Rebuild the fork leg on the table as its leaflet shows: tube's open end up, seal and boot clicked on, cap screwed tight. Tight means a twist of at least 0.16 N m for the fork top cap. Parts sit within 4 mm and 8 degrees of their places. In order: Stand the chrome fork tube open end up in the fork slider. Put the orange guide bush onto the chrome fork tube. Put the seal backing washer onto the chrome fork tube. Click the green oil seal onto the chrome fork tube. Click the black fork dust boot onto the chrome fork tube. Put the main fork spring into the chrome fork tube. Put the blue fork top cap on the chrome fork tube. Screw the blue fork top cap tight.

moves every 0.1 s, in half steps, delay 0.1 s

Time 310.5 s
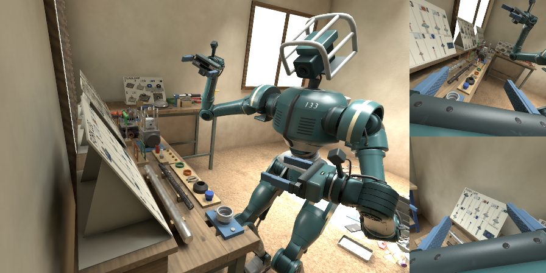C519 R491509472459506409416460536110e510572556 L551567381430507571571491570110e636608379

hold
B501502499
B503506496
B506511493
B510517489
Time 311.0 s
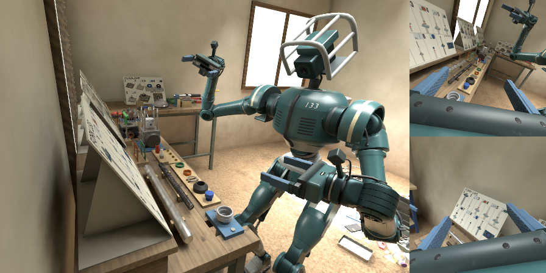C519 R491509471458506410416460536110e511572555 L550567380431507572571492570110e635608378

B513523486
B516528482
B518531480
B519533478
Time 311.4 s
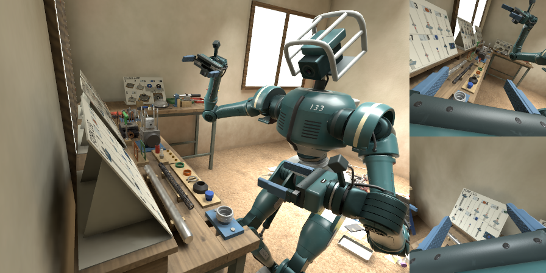C519 R492509466455506411417460539110e515572549 L547567373433507574574492567110e632608367

B520536477
B521537476
B521537477
B520535477
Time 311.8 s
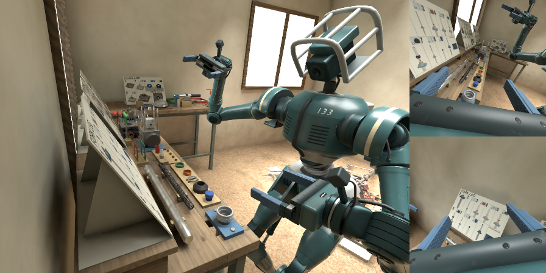C519 R493509457448506415421460545110e521572539 L541567359439507579579492561110e626608350

B519533478
B518530480
B515527483
B512523486
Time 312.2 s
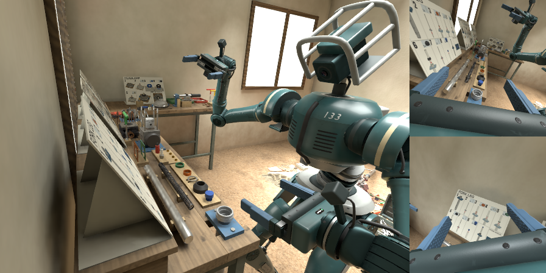C519 R493509449443506418424460550110e526572529 L535567348444507583582491556110e619608333

B509517489
B507511493
B504506496
hold
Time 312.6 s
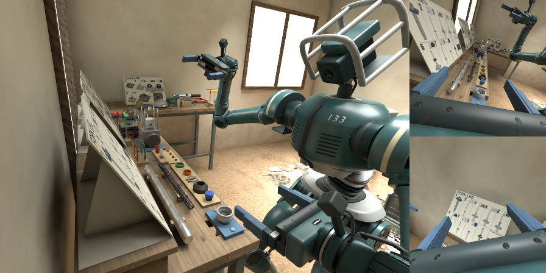C519 R493509445441506420425460552110e528572523 L532567343447507584584491554110e615608325

hold
hold
hold
hold
hold
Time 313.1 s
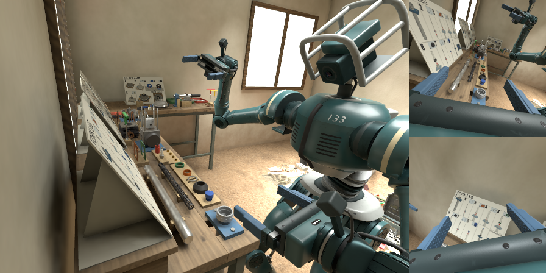C519 R493509445440506420425460552110e529572523 L532567343447507584584492554110e614608324

R494516500504498501460 L501510510498498499500
R487534498510496499460 L501522523495494497500
R477558494518492499460 L500538540490492495500
R471578494525490499460 L501550552487488491500
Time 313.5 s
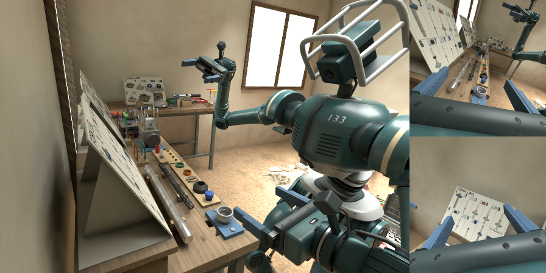C519 R491512445442509419424458550098e529574523 L532569345445509583583492555110e616609325

R465596494529488498460 L502564562484486490500
R461606497533488498465 L506572567482484489500
R458610500535488498500e516522504 L507576571481482487500e547526538
R459608504535488498500e513518502 L509576570481482487500e546524541
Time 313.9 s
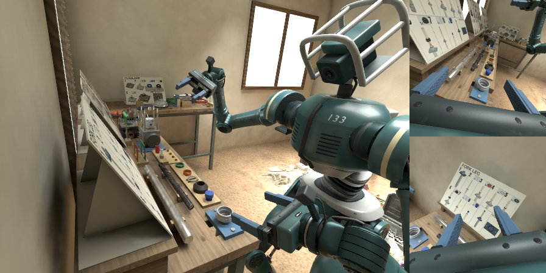C519 R483534444449529419420449532058e533579525 L533583360438524574575493565110e625614330

R459608508533486498500 L510576568481482487500e544522541
R459608510535486498500 L511576564479482487500
R457606515535486498500 L512570559482484489500
R458604519535488498500 L513556550484486490500
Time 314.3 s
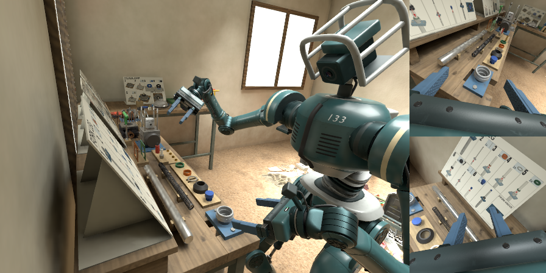C519 R474557445458549424417445511045e536582525 L535599374431539561565497576110e634618339

R458606525535488498500 L513540538489490493500
R456602528535488500500 L509526524493494496500
R455600530535486500500 L503514511495496497500
R452598533535486500500e483502480
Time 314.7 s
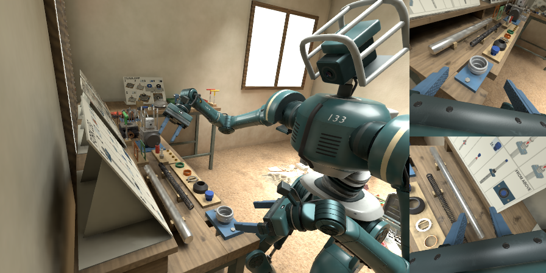C519 R467576450465565433416446492045e535581525 L537606380429546554560500580110e639621345

R451598538535486498500e480504477
R451594540535488498500e478500475
R455584539533488498500e480498475
R460570535529490500500
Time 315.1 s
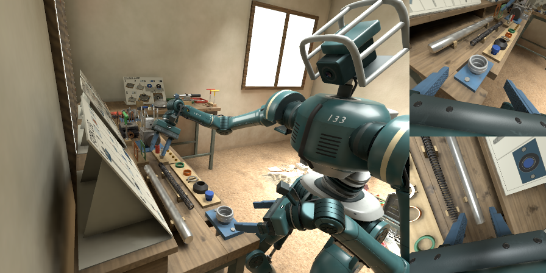C519 R455599458473582450418454468045e531581521 L537607381429547553560500580110e639621345

R470552526523492501500
R481534518515496502500
R490516509506498500500
R497504503502500499500
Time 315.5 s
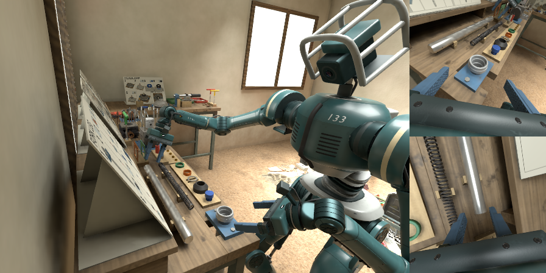C519 R450609463476589461419459457045e528581517 L537607381429547553560500580110e640621345

hold
hold
R496510495
R492524488
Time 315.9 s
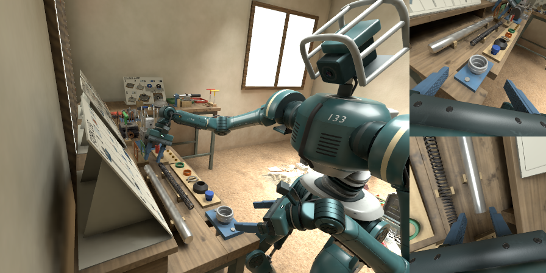C519 R450609463476589461419459457045e528581516 L537607381429547553560500580110e640621345

R487536479
R485540477
R487536479
R492528486
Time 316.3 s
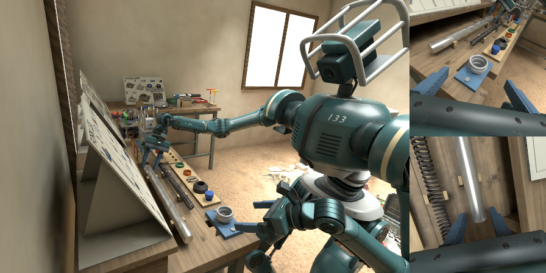C519 R447617459476589461419460457045e527583513 L537607381429547553560500580110e640621345

R496514493501500502500
R498506499
hold
hold
R500500500500500500460
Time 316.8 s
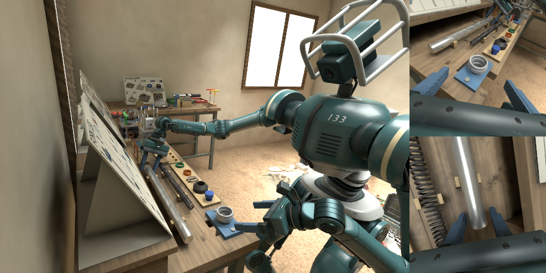C519 R446619458475589462420459457045e526584511 L537607381429547553560500580110e640621345

R500500500500500500460
R500500500500500500460
hold
hold
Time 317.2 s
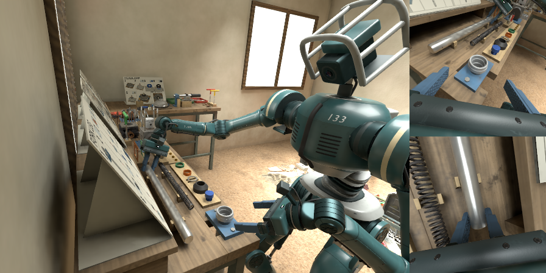C519 R446619458475589462420459457029e526584511 L537607381429547553560500580110e640621345

hold
R502490499
R503474497501496496500
R504446493500492494500
R506420486499490490500
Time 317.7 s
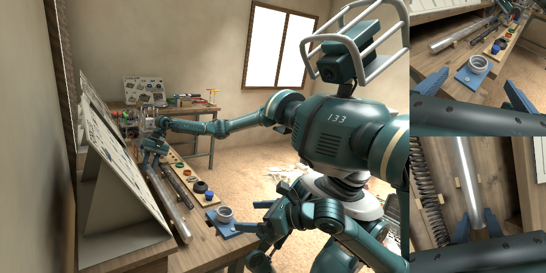C519 R446618458476590462419460456029e526583511 L537607381429547553560500580110e640621345

R513402481500488487500 L502500499
R516388476501488483500e461454462
R518384470501490481500
R521386465501492481500
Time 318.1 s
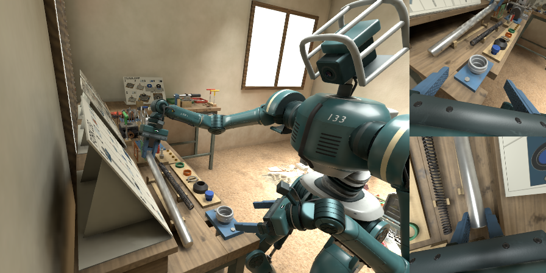C519 R448599454487592462420467449029e519575506 L537607381429547553560500580110e640621345

R525388459499496482500e467422466
R528392454498498480500e472410471
R529396451496500478500e476406470
R531398445496502478500e482412462
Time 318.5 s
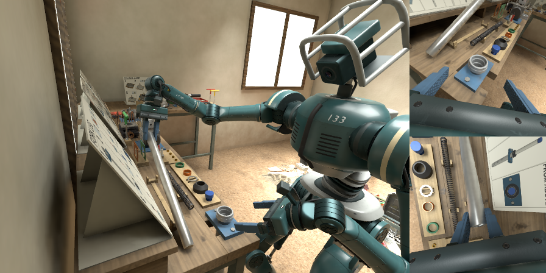C519 R453576446501593464419479445029e512560498 L537607381429547553560500580110e640621345

R535400441496504480500e490414459
R537402435494506481500e495418456
R539410430494508481500e501424456
R542414425492508481500e505426455
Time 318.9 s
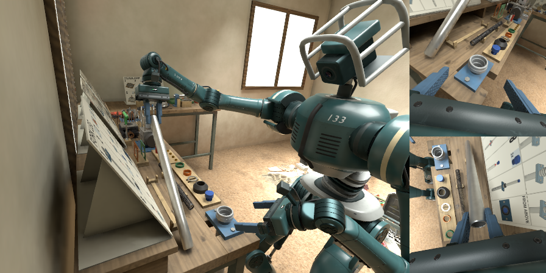C519 R459559435512592463416489446029e509542489 L537607381429547553560500580110e639621345

R545418420493510483500e508436452
R546426417492512486500e508454450
R548430410492512486500
R549436408490512488500
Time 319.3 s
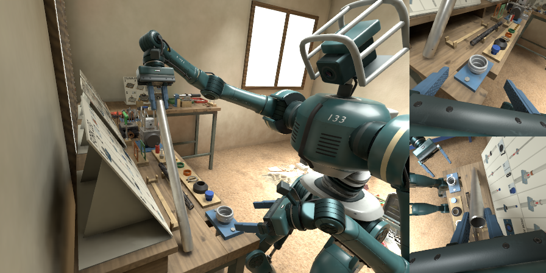C519 R469540417521589459412499453029e510528478 L537607381429547553560500580110e640621345

R551444405489512491500
R551452405489512493500
R552458401488512493500
R554464396488510495500
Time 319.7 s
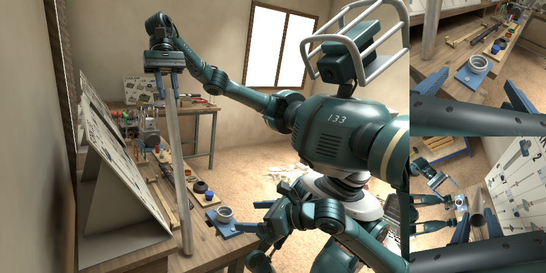C519 R479528398523585453408504461029e513522466 L537607381429547553560500580110e640621345

R556472395487508498500
R556480395487508500500
R554490396487506500500
R554500394487506500500
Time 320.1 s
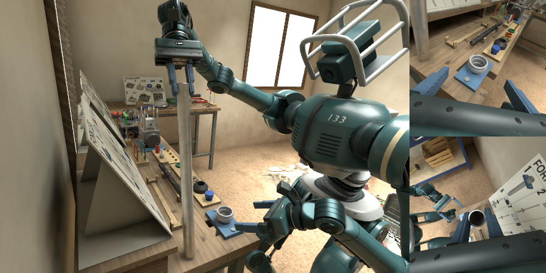C519 R491521377521582447406502467029e516519456 L537607381429547553560500580110e640621345

R546490425491506498500
R539464476496506499500
R535432521495506497500
R542410548496508499500
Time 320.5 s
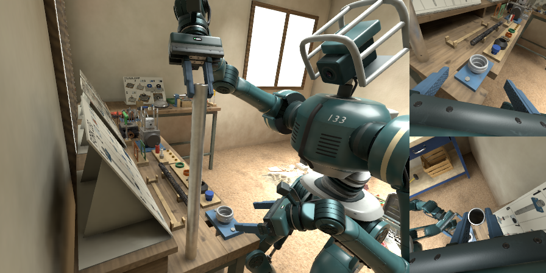C519 R500519362518580443405500470029e520517448 L537607381429547553560500580110e640621345

R549424565498510501500
R559450576498512501500
R563474583496514499500
R562488581496514501500
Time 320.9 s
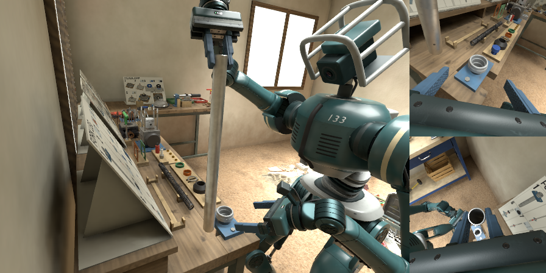C519 R511504373514579441403501477029e519512459 L537607381429547553560500580110e640621345

R554494567498510501500
R537496547500506500500
R521494527498504501500
R508496512
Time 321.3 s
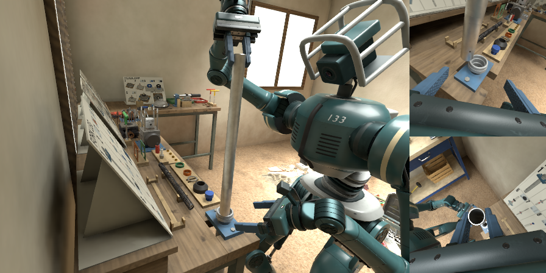C519 R522503388510579440401501485029e516513474 L537607381429547553560500580110e640621345

hold
hold
hold
R501496502501500498500
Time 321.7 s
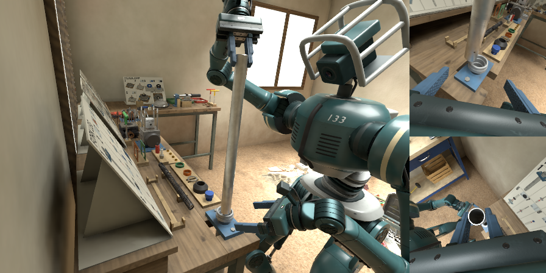C519 R523503389508579439401500486029e516513475 L537607381429547553560500580110e640621345

R499500502506500498500
R497502505506500498500
R497502505504500501500
hold
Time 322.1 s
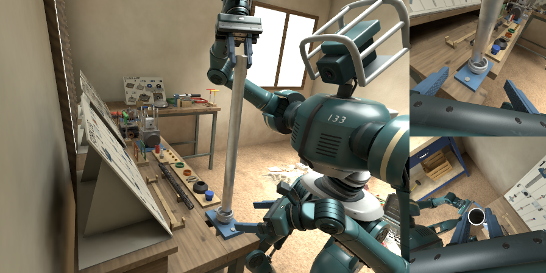C519 R523504389510581442401502486029e516512474 L537607381429547553560500580110e640621345

hold
hold
R501494502499500498500
hold
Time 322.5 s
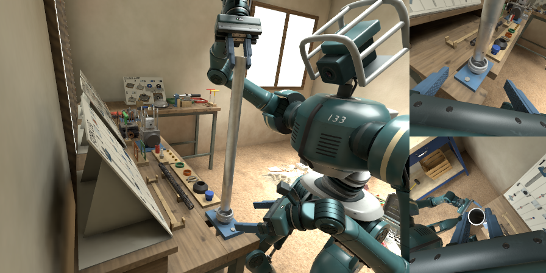C519 R523504389509582443401502486029e516513474 L537607381429547553560500580110e640621345

R502500501500500500500
R509510502501500502500
R509520503501500502500
R505526503
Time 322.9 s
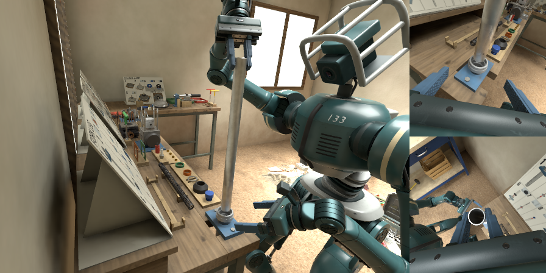C519 R523505389509582443401502486029e516513475 L537607381429547553560500580110e640621345

R501530502
R501536502
R501546504
R503564503
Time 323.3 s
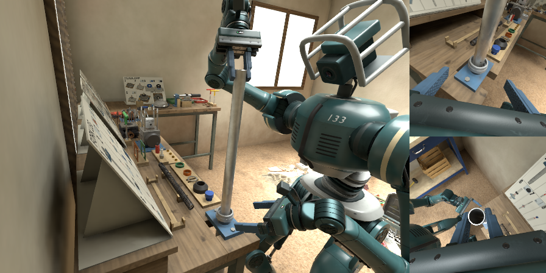C519 R524513390509582443401501486029e514518477 L537607381429547553560500580110e640621345

R501580502
R501588502
R502592501
R503592503
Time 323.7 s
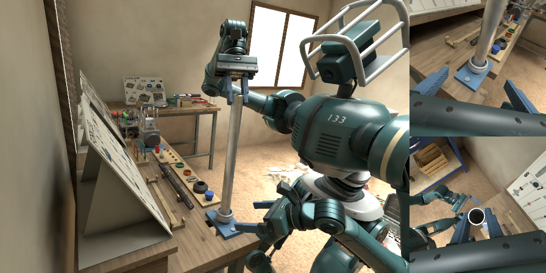C519 R524527390508582443401501487029e511527482 L537607381429547553560500580110e640621345

R501592504500500500500
R501590504
R502586501500500500500
R502576501
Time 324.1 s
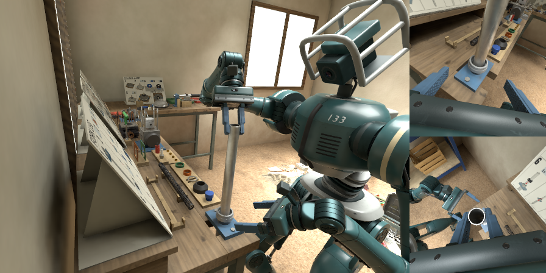C519 R524547390508581442401500487029e509539488 L537607381429547553560500580110e640621345

R502558501498498501500
R501540502
R501526502
R501520502
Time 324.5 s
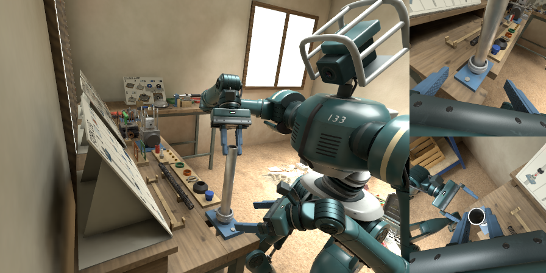C519 R524564389508581442401500487029e509547491 L537607381429547553560500580110e640621345

R501512502
hold
hold
R501496502498500501500
hold
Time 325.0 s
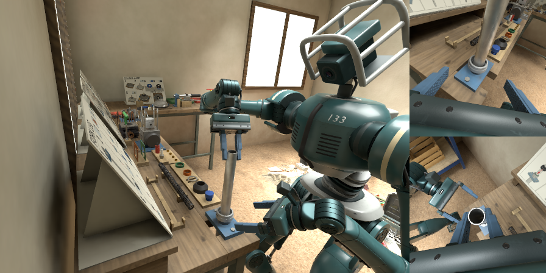C519 R524567389508581442401500487029e509548492 L537607381429547553560500580110e640621345

hold
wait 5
R501496502498500501518
R501502502500500500500
R501508502502500499500
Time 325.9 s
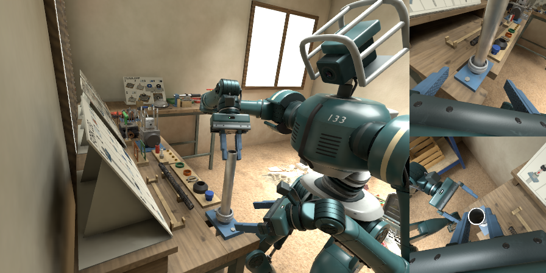C519 R524566389508581441401500487033e509548492 L537607381429547553560500580110e640621345

hold
hold
hold
hold
R498500509
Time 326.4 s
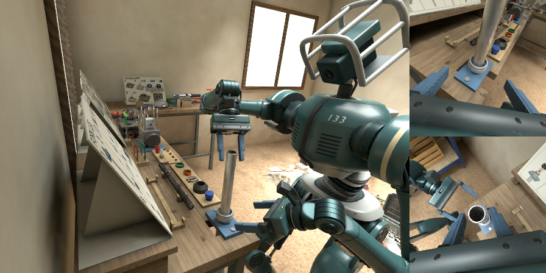C519 R524567390508581442401500487047e509549492 L537607381429547553560500580110e640621345

R497498524
R494494548
R490494570500502500500
R481506583498506501500
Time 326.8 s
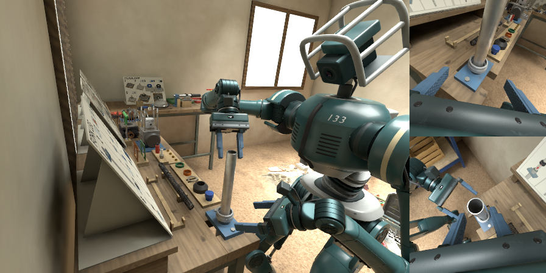C519 R523567395508581442401500487047e511549497 L537607381429547553560500580110e640621345

R470526588496512499500
R463544584492516500500
R460554581492518500500
R459558579492520500500
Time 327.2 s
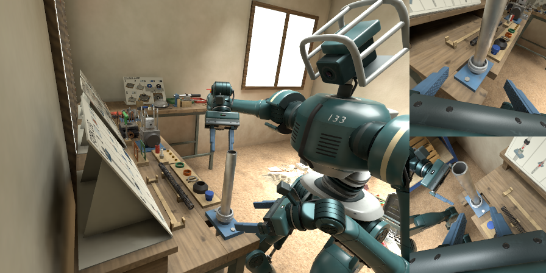C519 R518570410504580440400499493047e520553517 L537607381429547553560500580110e640621345

R457560580492522500500
R457560580490522501500
R457558580490522501500
R457558580490522501500
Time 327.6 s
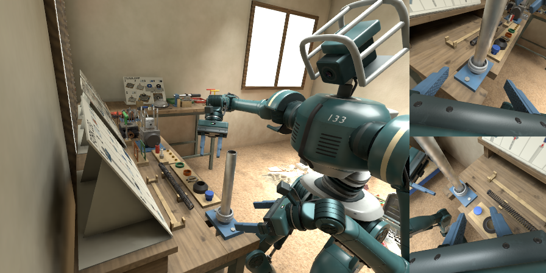C519 R509584429492575434401498510047e537554536 L537607381429547553560500580110e640621345

R457558580492522500500
R457558580492522500500
R455560580490522501500
R459556577492520500500
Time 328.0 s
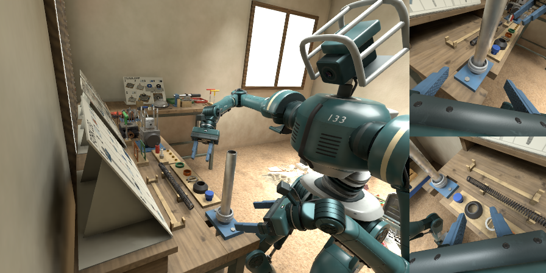C519 R500596446481570431403499526047e552548546 L537607381429547553560500580110e640621345

R462550568492518502500
R470538553494514502500
R481528539496510501500
R490516522498506501500
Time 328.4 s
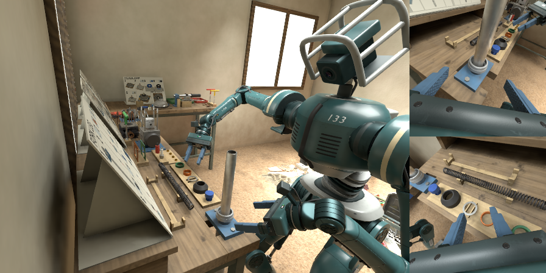C519 R492607461471565430407500538047e558544548 L537607381429547553560500580110e640621345

hold
hold
hold
hold
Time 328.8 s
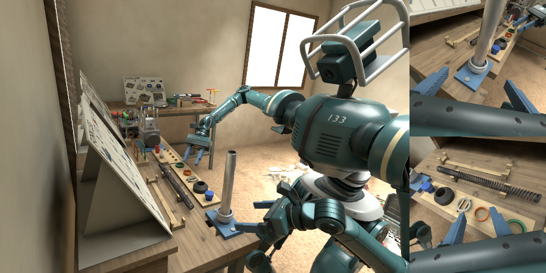C519 R491609463469565430409500540047e558543549 L537607381429547553560500580110e640621345

R499500498
R494506494
R490514486
R487526479
R487532479
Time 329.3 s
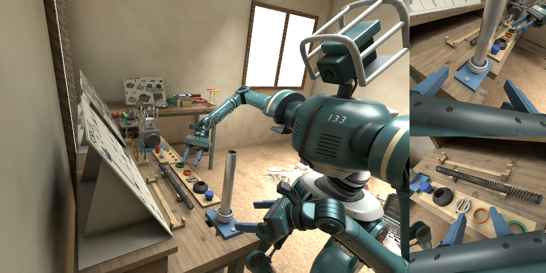C519 R489610462469565430409500540047e557545548 L537607381429547553560500580110e640621345

R490532486
R496524495
R499514498
hold
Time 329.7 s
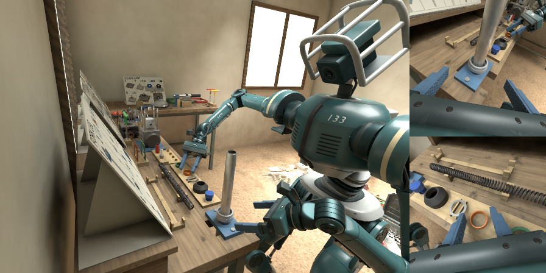C519 R487616459469565430409500540047e552549546 L537607381429547553560500580110e640621345

hold
hold
R501500502500500500479
hold
R500500500
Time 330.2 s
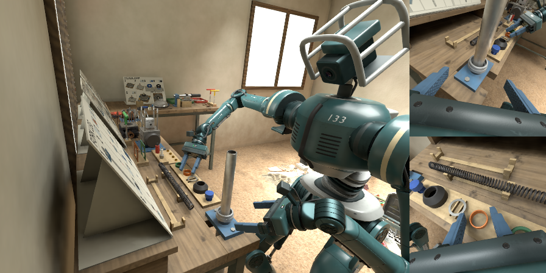C519 R487617459469565430409500540047e552549546 L537607381429547553560500580110e640621345

hold
hold
hold
R500492500
R500476500
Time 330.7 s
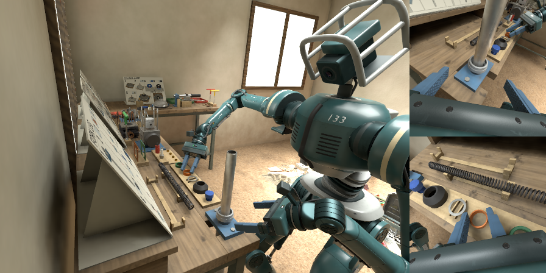C519 R487617459469565430409500540035e552549546 L537607381429547553560500580110e640621345

R501454496
R505434488500498500500
R516424470500494500500
R526422448500488500500
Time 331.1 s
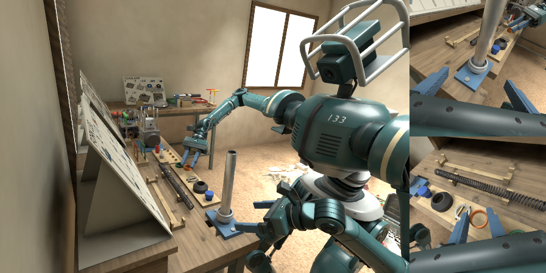C519 R488608458470565430408500540035e554547547 L537607381429547553560500580110e640621345

R534426433500486500500
R538426426500484500500
R539428423500484500500
R538428424500484500500
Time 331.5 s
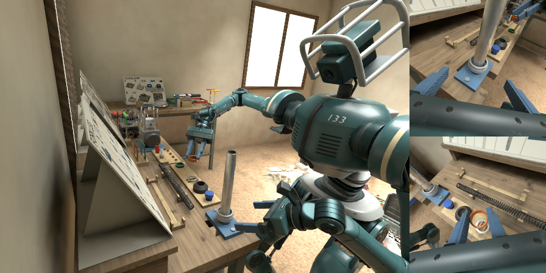C519 R493594447475565428406500533035e551548546 L537607381429547553560500580110e640621345

R538430426500484500500e448516468 Le500500500
R540428425498484501500
R538428426498484501500
R538430426500484500500
